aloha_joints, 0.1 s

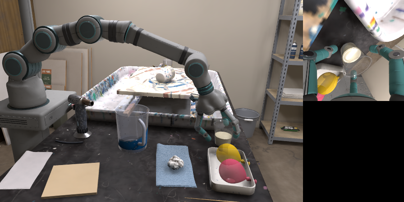R joints 0 53 11 46 7 45 -16, 873 -42 56, 43 9 -90, 88 19 44, 102, tips 0 -61 179, 53 30 179, -53 31 179. Camera 732 -948 486, -15 93 -33, 99 16 1
[-0.001, 0.931, 0.190, 0.799, 0.127, 0.780, -0.281, 0.55, 0.000, -0.061, 0.179, 0.053, 0.030, 0.179, -0.053, 0.031, 0.179]

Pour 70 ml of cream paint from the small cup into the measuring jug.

[-0.001, 0.930, 0.190, 0.800, 0.127, 0.780, -0.281, 0.50, 0.000, -0.056, 0.179, 0.049, 0.027, 0.179, -0.049, 0.028, 0.179]
